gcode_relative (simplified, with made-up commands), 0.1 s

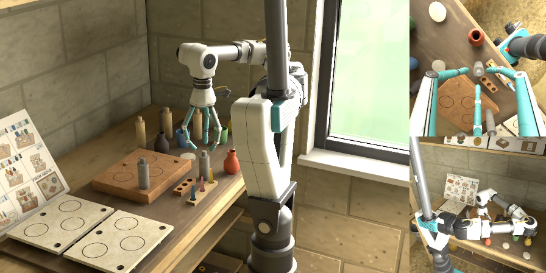R 329 -213 136, 0 0 -100, -30 95 0, 49, tips 0 -31 199, 27 16 199, -27 15 200. Base. Camera -429 1189 887, 43 -80 -41, -88 -47 -2

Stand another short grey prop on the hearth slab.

G91 G1 X-0.8 Y-0.2 Z-14.7 A0.0 B0.0 C0.0 S49.4
